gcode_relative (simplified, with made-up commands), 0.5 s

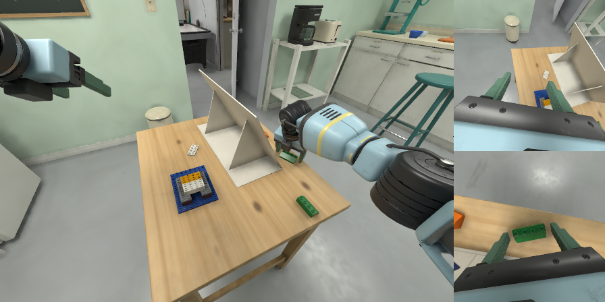R 736 -193 23, 22 -19 -96, -60 -80 2, 84. L 530 323 343, 73 10 -67, 14 -99 1, 74. Base. Camera 227 8 479, 74 7 -67, 9 -100 0

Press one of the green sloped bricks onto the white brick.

T1 G91 G1 X0.7 Y0.2 Z-0.4 A0.0 B-0.5 C0.0 S53.4
